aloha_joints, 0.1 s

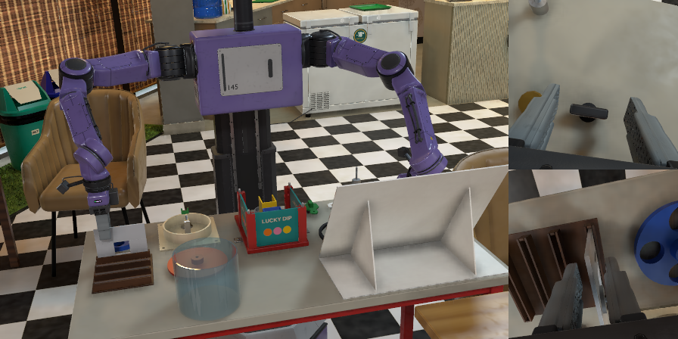R joints 100 73 54 89 -65 -76 -54, 480 -475 92, 1 0 -100, -100 1 -1, 26. L joints 86 34 50 53 -20 -113 46, 475 363 60, -61 1 -79, 1 100 0, 67. Torso joints 786. Base. Camera 1896 -327 770, -92 17 -36, 20 98 -5
[1.501, 0.602, 0.875, 0.922, -0.355, -1.977, 0.804, 0.71, 1.752, 1.280, 0.949, 1.552, -1.141, -1.320, -0.945, 0.27, 0.786, 0.000, 0.000, 0.000]

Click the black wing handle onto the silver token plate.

[1.501, 0.601, 0.875, 0.922, -0.355, -1.977, 0.804, 0.71, 1.750, 1.280, 0.947, 1.552, -1.146, -1.311, -0.947, 0.28, 0.786, 0.000, 0.000, 0.000]
